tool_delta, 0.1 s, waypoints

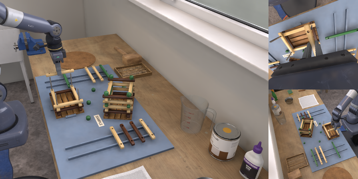R -365 624 1155, 1 100 1, -41 0 91, 15. Base. Camera 794, 1 53 85, 100 -2 0

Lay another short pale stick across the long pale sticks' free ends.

R500505501500500500485 B500499501
